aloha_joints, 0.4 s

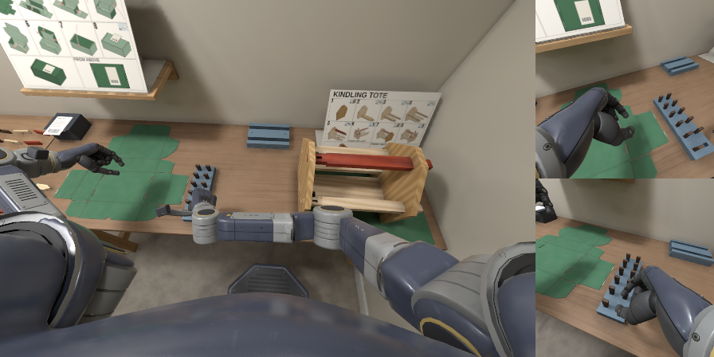R joints -29 37 -69 73 -7 -65 111, 332 280 971, -3 51 -86, 100 3 -1, 8, tips 15 30 124, 16 63 126, 6 43 74, -9 40 66, -21 39 59. L joints 76 45 -25 63 64 -97 -34, 415 516 1071, 0 -50 -87, -100 0 0, 9, tips 15 -30 125, 15 -63 126, 6 -44 75, -10 -40 66, -22 -39 60. Torso joints 759. Base. Head 4 60. Camera 100 7 1604, 50 3 -87, 6 -100 0
[1.320, 0.782, -0.437, 1.093, 1.125, -1.690, -0.590, 0.09, 0.015, -0.030, 0.125, 0.015, -0.063, 0.126, 0.006, -0.044, 0.075, -0.010, -0.040, 0.066, -0.022, -0.039, 0.060, -0.498, 0.646, -1.203, 1.273, -0.118, -1.133, 1.932, 0.08, 0.015, 0.030, 0.124, 0.016, 0.063, 0.126, 0.006, 0.043, 0.074, -0.009, 0.040, 0.066, -0.021, 0.039, 0.059, 0.759, 0.000, 0.000, 0.000, 0.061, 1.048]

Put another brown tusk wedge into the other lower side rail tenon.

[1.320, 0.781, -0.437, 1.094, 1.125, -1.691, -0.589, 0.09, 0.015, -0.030, 0.125, 0.015, -0.064, 0.126, 0.006, -0.043, 0.075, -0.010, -0.040, 0.067, -0.021, -0.039, 0.060, -0.593, 0.679, -1.173, 1.160, -0.138, -1.105, 2.009, 0.08, 0.015, 0.031, 0.124, 0.015, 0.063, 0.126, 0.006, 0.043, 0.074, -0.009, 0.040, 0.066, -0.021, 0.040, 0.059, 0.760, 0.000, 0.000, 0.000, 0.058, 1.047]
